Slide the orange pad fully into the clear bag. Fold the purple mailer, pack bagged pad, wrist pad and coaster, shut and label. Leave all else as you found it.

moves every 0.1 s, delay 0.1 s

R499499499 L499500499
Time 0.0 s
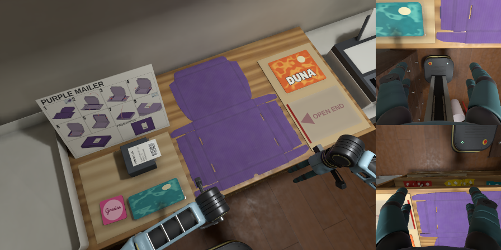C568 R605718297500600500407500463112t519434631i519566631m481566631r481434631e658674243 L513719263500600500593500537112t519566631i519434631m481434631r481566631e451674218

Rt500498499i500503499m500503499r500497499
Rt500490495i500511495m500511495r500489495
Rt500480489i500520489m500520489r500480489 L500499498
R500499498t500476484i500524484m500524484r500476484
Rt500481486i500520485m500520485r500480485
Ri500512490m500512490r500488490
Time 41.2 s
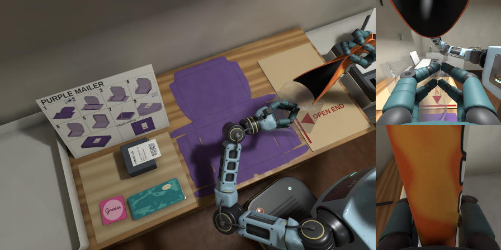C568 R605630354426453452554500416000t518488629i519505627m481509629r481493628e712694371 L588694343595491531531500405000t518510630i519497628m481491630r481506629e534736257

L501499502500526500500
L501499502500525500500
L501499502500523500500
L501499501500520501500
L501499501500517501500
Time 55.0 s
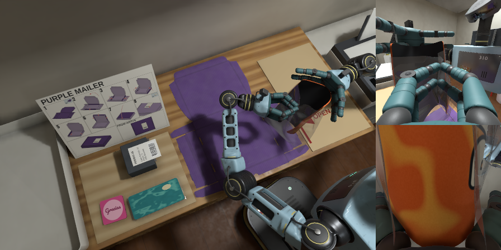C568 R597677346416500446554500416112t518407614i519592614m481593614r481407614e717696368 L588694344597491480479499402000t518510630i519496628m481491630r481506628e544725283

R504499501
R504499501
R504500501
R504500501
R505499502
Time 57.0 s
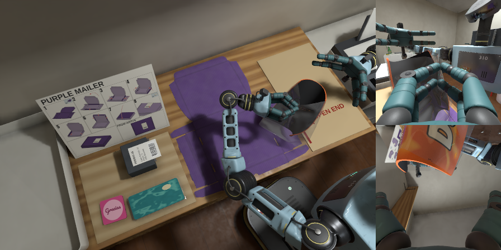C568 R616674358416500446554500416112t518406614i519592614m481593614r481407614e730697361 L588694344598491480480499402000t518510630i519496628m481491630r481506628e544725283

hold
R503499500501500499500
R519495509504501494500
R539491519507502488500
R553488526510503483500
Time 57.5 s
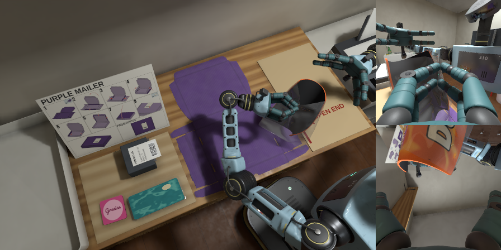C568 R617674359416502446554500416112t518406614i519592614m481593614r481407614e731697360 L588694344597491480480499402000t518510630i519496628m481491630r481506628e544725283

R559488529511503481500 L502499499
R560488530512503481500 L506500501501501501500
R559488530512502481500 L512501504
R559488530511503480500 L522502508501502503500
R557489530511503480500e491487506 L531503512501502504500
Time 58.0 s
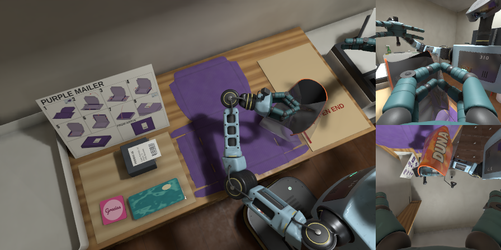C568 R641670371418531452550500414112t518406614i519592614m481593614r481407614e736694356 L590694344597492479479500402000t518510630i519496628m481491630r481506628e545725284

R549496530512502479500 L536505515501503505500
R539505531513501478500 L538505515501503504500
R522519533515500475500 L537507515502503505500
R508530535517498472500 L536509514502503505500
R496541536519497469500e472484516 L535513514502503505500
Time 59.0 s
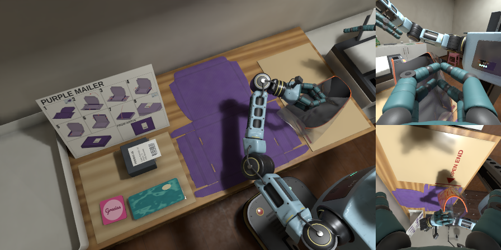C568 R659691402467592480552500414112t518406613i519592614m481593614r481407614e719683365 L618703357595505470470499404000t518510630i519496628m481491630r481506628e560719298

R488540528516498475500e476494508 L523522508501499503500
R492527519512499483500e483494505 L523521508501499503500
R496514510507499491500 L521521507501499503500
L518520506501500504500
L515519505501500504500
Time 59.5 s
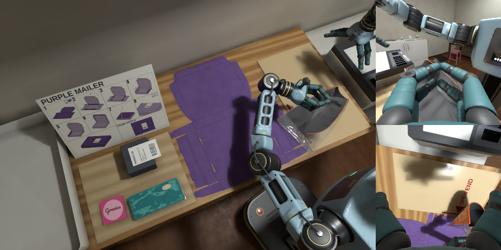C568 R656707414499600498554499416112t518406613i519592614m481593614r481407614e710681369 L628713361595509471471500404000t518510630i519496628m481491630r481505628e566719301

L512517503
L508512501501499502500
hold
L501501499501500501500
hold
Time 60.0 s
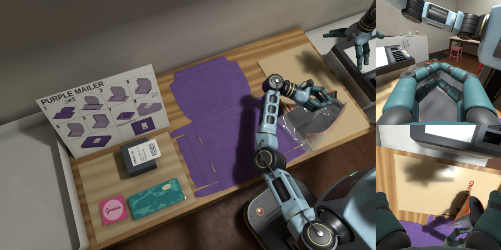C568 R655708415500600500555500416112t518406613i519592614m481593614r481407614e710681369 L633720363595513471471499404000t518510630i519496628m481491630r481505628e570720303

hold
L500500498
L506501501501497503500
L518502506502492507500
L528503511503488511500
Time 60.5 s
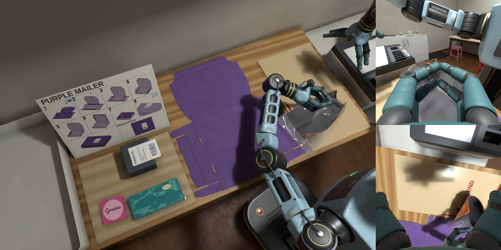C568 R655708415500600500555500416112t518406613i519592614m481593614r481407614e710681369 L633720363595515471471499404000t518510630i519496628m481491630r481505628e571719303

L534504513503486513500
L536507514503484514500
L535512513502483515500
L533516512502483515500
L532518512501482515500
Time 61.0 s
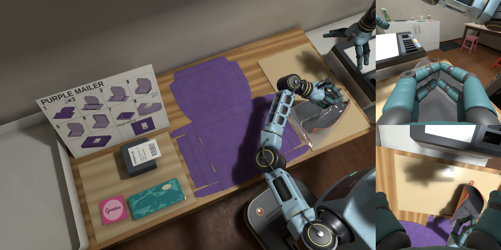C568 R655708415500600500555500416112t518406613i519592614m481593614r481407614e710681369 L647723369594533491490499400000t518510630i519496628m481491630r481505628e570719303

L531521510500482515500
L528524508500481514500
L526527506499481512500
L524528506499481511500
L521527503498481510500
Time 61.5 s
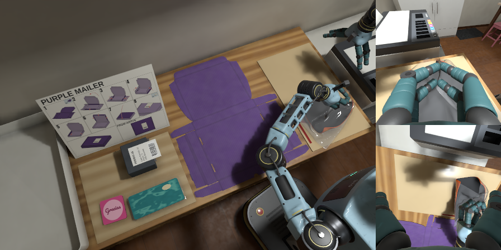C568 R655708415500600500555500416112t518406613i519592614m481593614r481407614e710681369 L659734374584553513516499401000t518510630i519497628m481491630r481505628e571717304

L516525500498483508500
L512524496499484506500
L510523495499486505500
L507519495499488503500
L505512496
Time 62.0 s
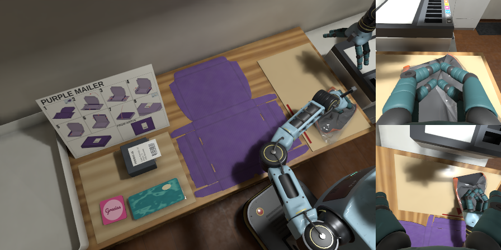C568 R655708415500600500555500416112t518406613i519592614m481593614r481407614e710681369 L666745375572563531540500408000t519510630i519497628m481491630r481505628e572714305

hold
hold
hold
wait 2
L500499499
hold
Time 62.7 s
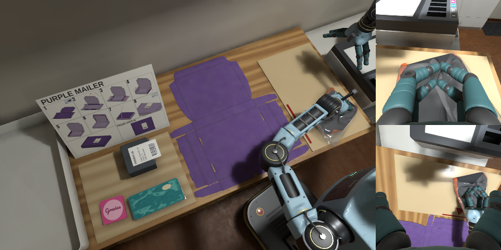C568 R655708415500600500555500416112t518406613i519592614m481593614r481407614e710681369 L667747375569564535545500411000t519510630i519497628m481491630r481505628e572713305

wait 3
Lt500486493i500516490m500523487r500482489
Lt500499498i500500499m500506496r500498498
Lt500512501i500483503m500489500r500515502
Lt500515502i500479504m500485501r500519503
L500501498t500514502i500478503m500484501r500522504
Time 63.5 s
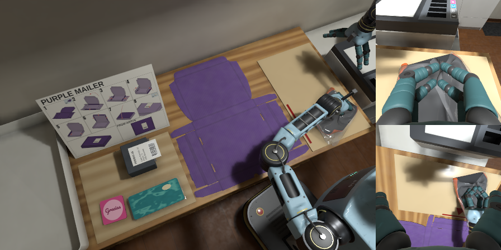C568 R655708415500600500555500416112t518406613i519592614m481593614r481407614e710681369 L667747375569564535546500411003t518512629i519493628m481489630r481507628e572713305

Lt500506500i500488501m500487500r500519502
Li500496500m500491500r500514501
Lt500501500m500496500r500512500
Lm500500501
Lm500502500r500505500
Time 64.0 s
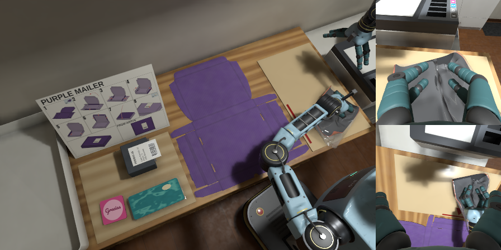C568 R655708415500600500555500416112t518406613i519592614m481593614r481407614e710681369 L667747375569564535546500411034t518525631i519474631m481472631r481530631e572713305

Lm500503500r500502501
Lm500502500r500499501
Lr500498501
Lr500497501
Lr500496500
Lr500496500
L500493499r500496500
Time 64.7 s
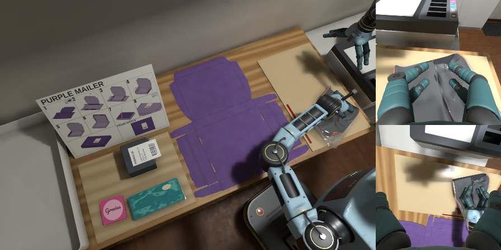C568 R655708415500600500555500416112t518406613i519592614m481593614r481407614e710681369 L667747375569564535546499411035t518526631i519474631m481474631r481530632e572713305

L500485499500500501500r500496500
L500475498
R500499498 L498467497
L487465493498498503500
L471467487495494508500
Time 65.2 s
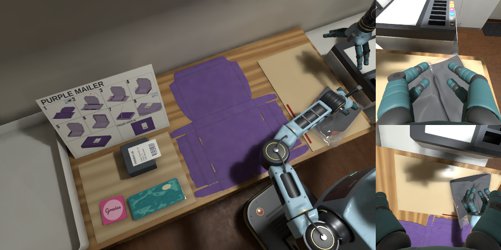C568 R655708415500600500555500416112t518406613i519592614m481593614r481407614e710681369 L666739375568565535546500411035t518526631i519474631m481474631r481525632e571710305

L456470481493491512500r500500499
L448472478491490514500
L445474477490490515500
L445475477489490515500
L457481481491492512500
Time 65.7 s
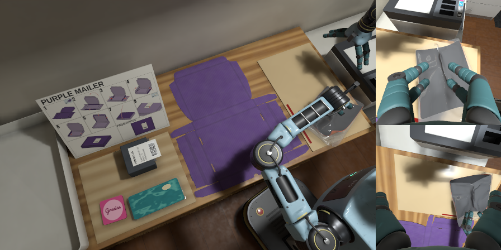C568 R655708415500600500555500416112t518406613i519592614m481593614r481407614e710681369 L647727367551578535557499418035t518526631i519474631m481474631r481525631e560696302

L474489488495495508500
hold
hold
hold
hold
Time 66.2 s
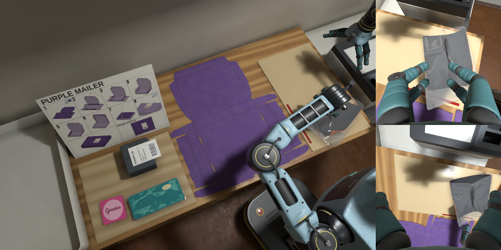C568 R655708415500600500555500416112t518406613i519592614m481593614r481407614e710681369 L638724364542585533562500421035t518526631i519474631m481474631r481525631e556690299

L504510492491497510500t500499500i500501500m500501500
L509522485481493520500t500494498i500508498m500508498r500493498
L513530481474490528500t500495500i500505500m500504500r500496500
L513532480474490529500t500496500i500504500m500504500
L510530483479492524500t500497501i500503501m500503501r500498501
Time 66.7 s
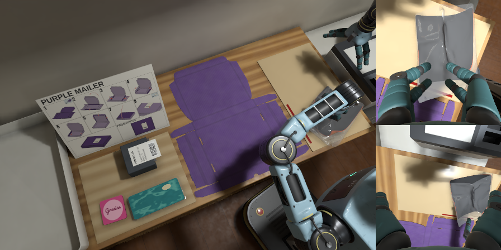C568 R656708415500600500555500416112t518406613i519592614m481593614r481407614e710681369 L641731359520597516568498426025t518521630i519479630m481479630r481521630e566686303

L506528487486495516500t500496501i500503501m500504501r500497501
L502525492493497509500t500497500i500503500r500496500
L500523496t500495498i500508498m500507498r500493498
L500522498t500499500i500501500m500501500r500498500
L500522499t500501500
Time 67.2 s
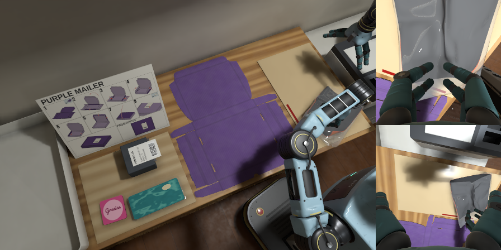C568 R655708415500600500555500416112t518406613i519592614m481593614r481407614e710681369 L642743355500600500572500431014t518515630i519485630m481484631r481516630e582687307

L500522498t500502501
L500521498
L500515498
hold
Lt500502501
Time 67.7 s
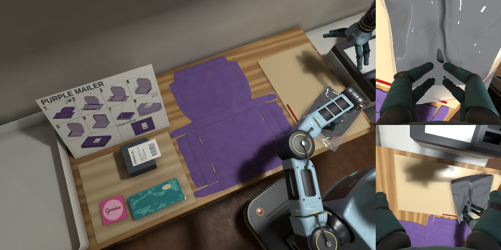C568 R655708415500600500555500416112t518406613i519592614m481593614r481407614e710681369 L642751355500600500572500431017t518516631i519483631m481483631r481516631e582691308

L500501499
Lr500501501
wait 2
Li500499500r500502501
Lm500499500
hold
Lt501505500i500496500m500496500r500505500
L501500498t501506500i500495500
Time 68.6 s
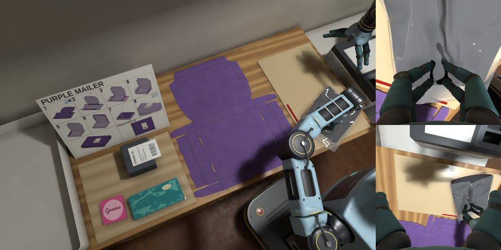C568 R655708415500600500555500416112t518406613i519592614m481593614r481407614e710681369 L642752355500600500572500431017t518517631i519483631m481483631r481516631e582691308

L502500497t500509500i500492500m500493500r500509500
L502500496i500492500m500492500r500508500
L503500495t500511501i500490501m500489501r500511501
L503499495t500509500i500491500m500491500r500509500
L503500495t500511500i500490500m500490500r500511500
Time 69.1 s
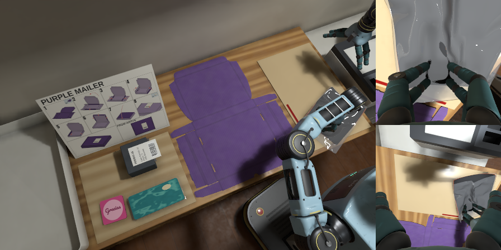C568 R655708415500600500555500416112t518406613i519592614m481593614r481407614e710681369 L643752354500600500573500431032t519524631i519476631m481476631r481524631e582691308

L502500495m500491500
L502500495t500511501i500489501m500490500r500509500
L502500495r500507500
L503500495t500511500i500489500m500491500r500508500
L503500495t500510500i500491500
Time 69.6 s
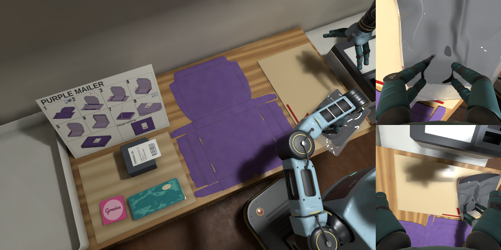C568 R655708415500600500555500416112t518406613i519592614m481593614r481407614e710681369 L644751353500600500573500431048t519532631i519468631m481466630r481535631e582691308

L503500495t500511500i500490500m500492500r500507500
L503500495t500509500
L502500495t500507500i500494500m500496500
L502500495t500504500i500498500m500498500r500500501
L502500495i500498500r500499500
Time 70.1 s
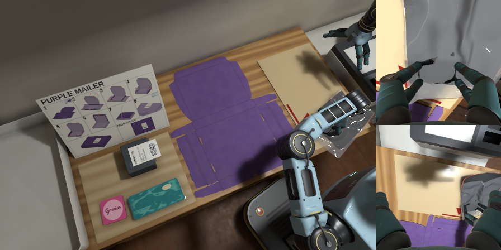C568 R655708415500600500555500416112t518406613i519592614m481593614r481407614e710681369 L645751352500600501573500431060t519537631i519461631m481461630r481542631e582691308

L503500495m500498501
L503500494t500507501i500495501m500495501r500502500
Lt500508501i500494501m500494501
L502500495t500510500i500493500m500493500r500503500
L502500495t500513500i500490500m500490500r500506500
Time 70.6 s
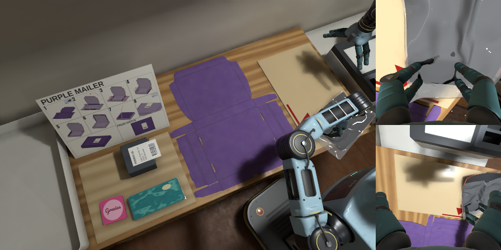C568 R655708415500600500555500416112t518406613i519592614m481593614r481407614e710681369 L646751350500600501573500431062t519538631i519460631m481460631r481542631e582691308

L503500494t500513499
L503500494t500516498i500488499m500488499r500506500
L503500495t500517498i500487499m500490499
L502501495t500520497i500483498m500488498r500504500
L502501495t500520497i500482498r500502500
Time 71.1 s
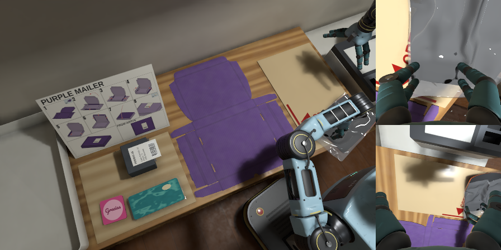C568 R655708415500600500555500416112t518406613i519592614m481593614r481407614e710681369 L647751349500600501573501431070t518544631i519457631m481451631r481549631e582690308

L502500495t500521496i500480497m500488498r500505500
L502500495t500511498i500483497m500496500r500508500
L502500495t500505500i500487498m500500501r500509500
L502500495t500500502i500493499m500503502r500507500
Lt500496503i500502502m500505502r500500501
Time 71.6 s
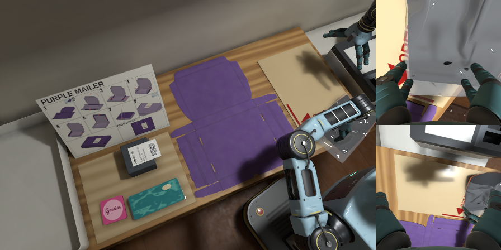C568 R655708415500600500555500416112t518406613i519592614m481593614r481407614e710681369 L648751347500600500572500431112t518567628i519432628m481441630r481556631e582690308

Lt500485504i500520505m500515502r500485501
Lt500476504i500535505m500528501r500471500
Lt500471502i500546502m500538498r500461497
Li500541501r500471497
Lt500483499i500530498m500517497r500486497
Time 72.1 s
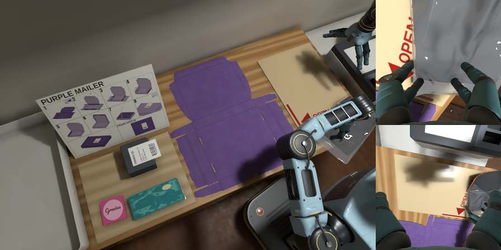C568 R655707415500600500555500416112t518406613i519592614m481593614r481407614e710681369 L648750347500600501573501431080t518547633i519452633m481468632r481529632e582690308

Lt500486498i500520497m500504498r500496498
Li500515497m500496500r500500499
Lt501490499i500512498m500494501r500502500
Li500511498m500494500r500503500
Lt501492499i500509499m500494500r500504500
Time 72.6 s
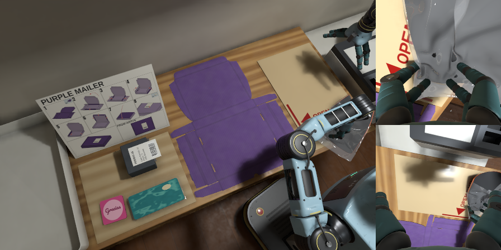C568 R655708415500600500555500416112t518406613i519592614m481593614r481407614e710681369 L648751347501600500572500431067t518542632i519458632m481475630r481524630e582690308

Lt500493499i500508499m500495500r500505500
Lt500494500i500508500m500496501r500505501
Li500507500m500497501
Lt500495500m500497500r500504501
Li500507500m500497500
Li500506500
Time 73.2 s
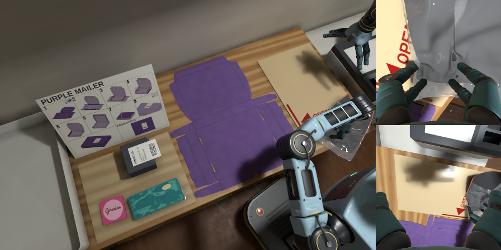C568 R655708415500600500555500416112t518406613i519592614m481593614r481407614e710681369 L648751347500600500572500431069t518543631i519457631m481469631r481529630e582690308

hold
Lr500503500
Lm500498500
L498501501500501500500t500495500
L494501507500503500500t500496500i500505500m500496501r500505501
L489501513500504500500t500497500i500503500m500493501r500508501
L486501516500506501500t500497500m500492500r500509500
L484501517500506501500r500509500
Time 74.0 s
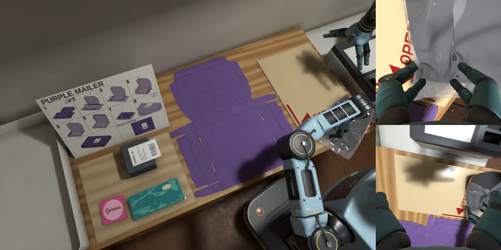C568 R656707415500600500555500416112t518406613i519592614m481593614r481407614e710681369 L647751349501600500570499429071t518544631i519457631m481466631r481533631e582691308

L484501517500507500500t500496500i500504500m500492500
L484501518501507500500i500504500m500492500r500502500
L485501518501507500500m500492500
L485501518500507500500t501498500i500504500m500492500r500499500
L485501517500507500500
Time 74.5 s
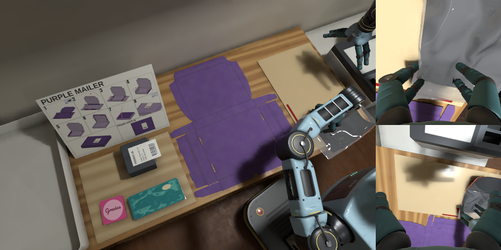C568 R655708415500600500555500416112t518406613i519592614m481593614r481407614e710681369 L641751356500600500563500422064t518540631i519459631m481463631r481541631e581691308

L484501517500506500500i500504500
L484501517500507500500
L484501518500507500500i500504501m500494501r500499500
L485501518500507500500t500499501
L487501515501506500500t499499501i500503501
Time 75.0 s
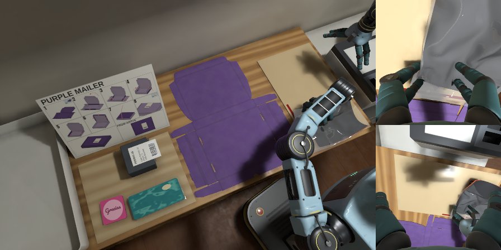C568 R655708415500600500555500416112t518406613i519592614m481593614r481407614e710681369 L635751364500600499555499416061t519539631i519461631m481461631r481540631e583693308

L491501510
Lm500493500
Li500502500
Lm500493500
Lt500500499
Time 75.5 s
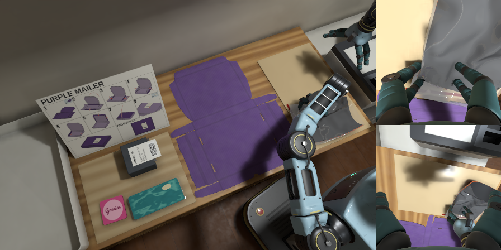C568 R655708415500600500555500416112t518406613i519592614m481593614r481407614e710681369 L632751368500600500550500414061t518539631i519462632m481461631r481539631e584693308

hold
Li500501499
L499499499t501500500
L499488499
L499475499t501498500i500503500m500498500r500498500
L500464499501500498500t500499500i500502500r500499500
L503461497503499494500t500495500i500506500m500503500r500495500
L508461497509498485500i500504500m500504500r500495500
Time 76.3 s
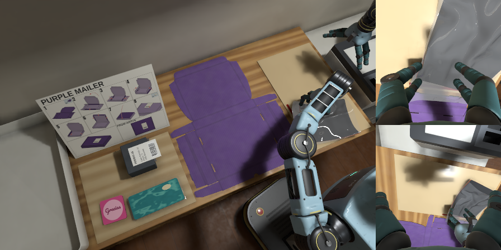C568 R655708415500600500555500416112t518406613i519592614m481593614r481407614e710681369 L632745368500600500551500414059t519538631i519463631m481458631r481539631e583690308

L512463496515497476500t500495500i500505500m500510500r500495500
L515464495520497469500t500495500i500505500m500511500r500495500
L516466494520497468500t500495500i500505500m500506500r500495500
L512475495514498476500t500496500i500504500m500505500r500495500
L507486496507499486500i500504500m500505499r500496500
